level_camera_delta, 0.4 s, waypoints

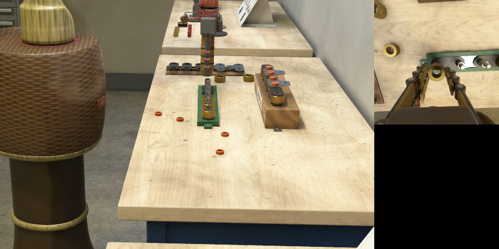R 75 537 2061, 0 100 1, -3 1 -100, 38. Base. Camera 623, 0 34 94, 100 -1 0

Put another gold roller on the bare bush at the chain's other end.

R501505499499500499492 B500500500
